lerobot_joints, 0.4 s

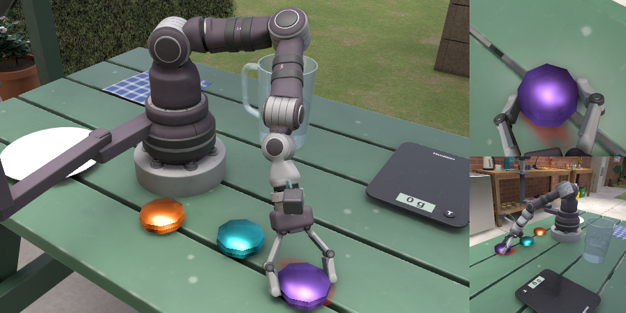R joints -28 77 -60 106 -29 -17 -124, 329 -130 16, 46 -36 -81, -62 -78 0, 70. Camera 519 -568 520, -48 69 -54, 82 57 0
{"j1.pos": -27.9, "j2.pos": 77.3, "j3.pos": -60.0, "j4.pos": 105.9, "j5.pos": -28.7, "j6.pos": -17.2, "j7.pos": -123.9, "grip.pos": 76}

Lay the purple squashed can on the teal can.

{"j1.pos": -38.8, "j2.pos": 68.8, "j3.pos": -65.4, "j4.pos": 118.2, "j5.pos": -26.7, "j6.pos": -8.8, "j7.pos": -116.9, "grip.pos": 65}
